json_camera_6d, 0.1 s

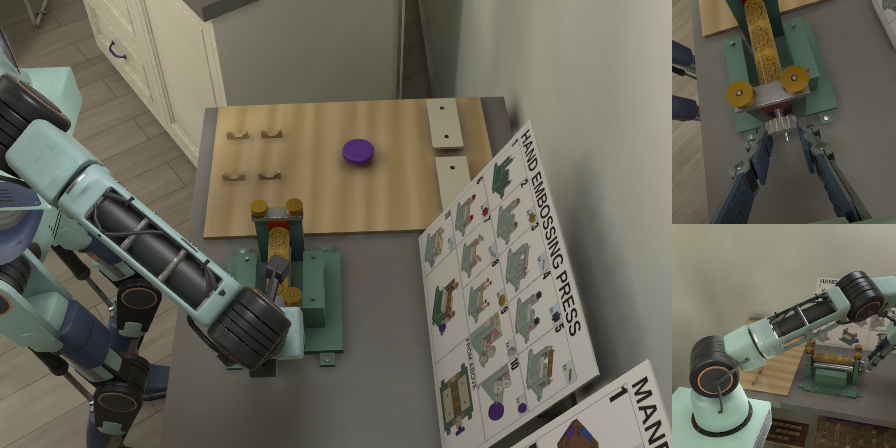R -86 163 1110, 2 19 98, 100 -4 -1, 33. Base. Camera 1046, -3 -65 -76
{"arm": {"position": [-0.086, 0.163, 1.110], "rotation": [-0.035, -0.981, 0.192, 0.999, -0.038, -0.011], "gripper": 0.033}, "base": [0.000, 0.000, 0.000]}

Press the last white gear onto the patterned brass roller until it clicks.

{"arm": {"position": [-0.086, 0.158, 1.114], "rotation": [-0.036, -0.981, 0.192, 0.999, -0.038, -0.010], "gripper": 0.023}, "base": [0.000, 0.000, 0.000]}
